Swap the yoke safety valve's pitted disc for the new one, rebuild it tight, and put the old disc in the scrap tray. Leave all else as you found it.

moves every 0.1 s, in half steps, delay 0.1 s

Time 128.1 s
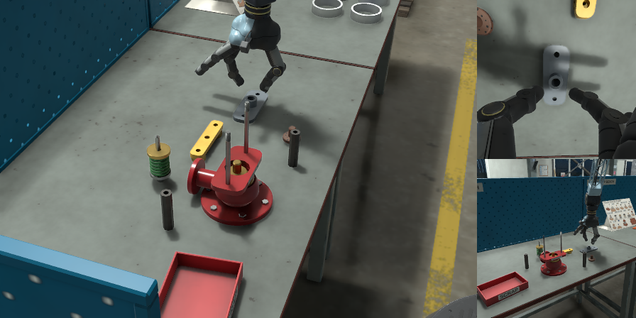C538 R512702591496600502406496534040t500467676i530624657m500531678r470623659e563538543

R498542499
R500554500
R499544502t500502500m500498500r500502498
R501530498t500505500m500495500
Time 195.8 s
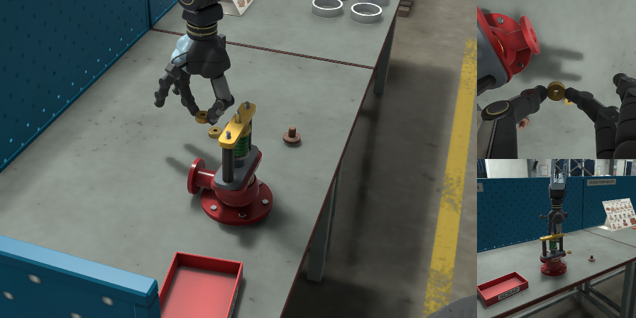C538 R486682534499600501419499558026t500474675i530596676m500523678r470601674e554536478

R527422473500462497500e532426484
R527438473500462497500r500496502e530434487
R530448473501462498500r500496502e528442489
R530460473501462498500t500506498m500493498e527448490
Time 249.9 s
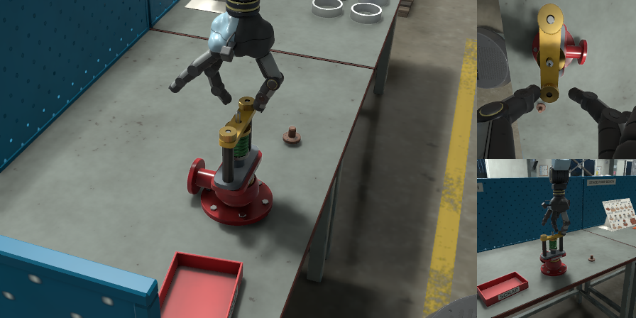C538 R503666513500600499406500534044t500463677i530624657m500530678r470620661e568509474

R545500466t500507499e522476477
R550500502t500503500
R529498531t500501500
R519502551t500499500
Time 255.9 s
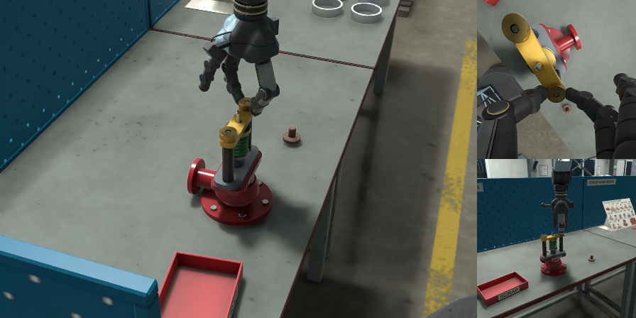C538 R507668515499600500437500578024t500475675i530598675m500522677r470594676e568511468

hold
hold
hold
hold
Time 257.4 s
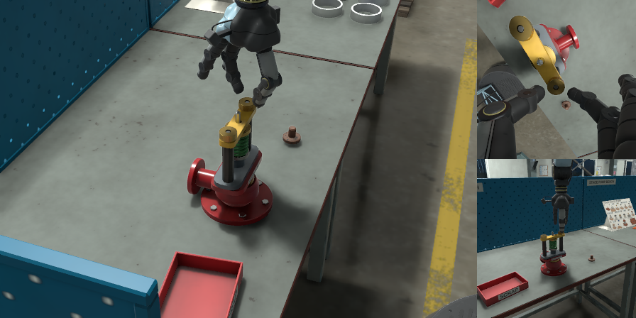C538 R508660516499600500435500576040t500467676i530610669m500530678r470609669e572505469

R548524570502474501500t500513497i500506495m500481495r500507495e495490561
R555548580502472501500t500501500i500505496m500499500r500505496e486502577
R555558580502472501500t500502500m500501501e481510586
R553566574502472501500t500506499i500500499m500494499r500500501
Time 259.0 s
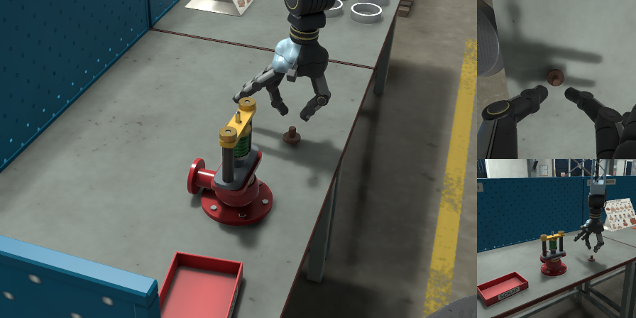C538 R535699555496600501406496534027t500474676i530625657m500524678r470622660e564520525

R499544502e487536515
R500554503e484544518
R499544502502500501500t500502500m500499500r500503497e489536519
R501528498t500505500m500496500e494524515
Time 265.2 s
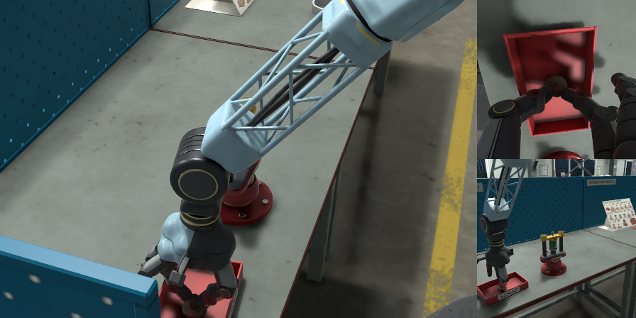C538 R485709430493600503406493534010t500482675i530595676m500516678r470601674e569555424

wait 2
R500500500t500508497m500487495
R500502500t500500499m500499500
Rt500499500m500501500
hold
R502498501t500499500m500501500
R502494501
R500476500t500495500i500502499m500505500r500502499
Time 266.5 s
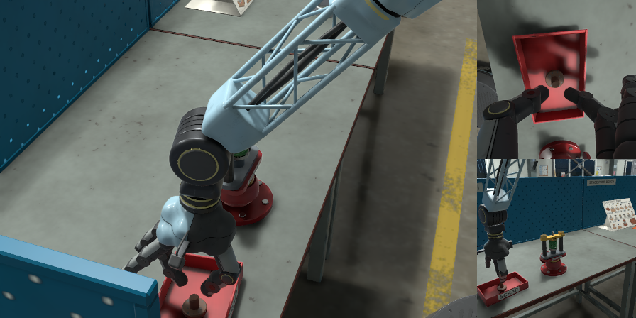C538 R485696430493600503406493534024t500475676i530613667m500523678r470616664e572544425

R500396500t500493500i500509493m500506500r500508493e530430497
R502416501t500492500m500508500e525446496
R500440500i500505496r500503497e517464497
R499470502i500504496e510484497
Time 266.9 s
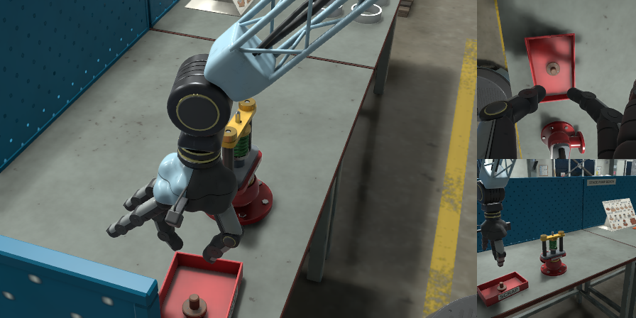C538 R486678430493600503406493534038t500468676i530621660m500530678r470623658e577532424

R499490502t500498500
Ri500504496
Ri500503497
hold
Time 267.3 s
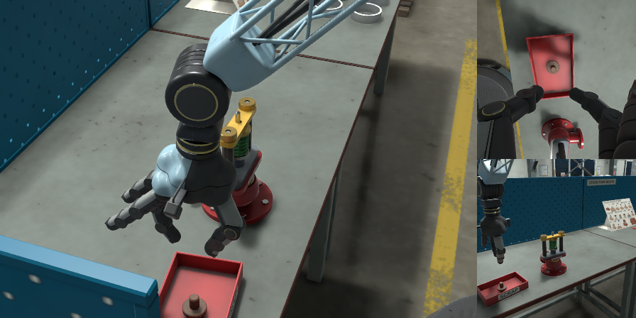C538 R485677430493600503406493534041t500467676i530621661m500531678r470624657e578532424

hold
Ri500503497
hold
Ri500503497
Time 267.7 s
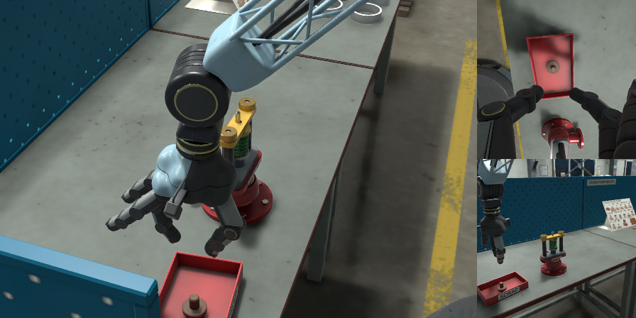C538 R485677430493600503406493534041t500467676i530619662m500531678r470624657e578532424

Ri500503497
Ri500503497
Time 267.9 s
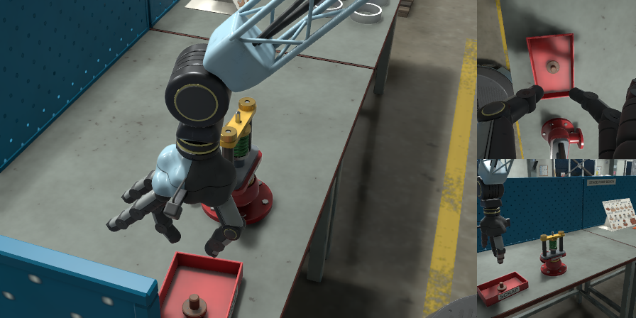C538 R485677430493600503406493534041t500467676i530618663m500531678r470624657e578532424

Ri500503497
hold
hold
hold
Ri500506495
hold
hold
Ri500505496
Ri500505496
Ri500505496
Ri500504496
Ri500503497
done
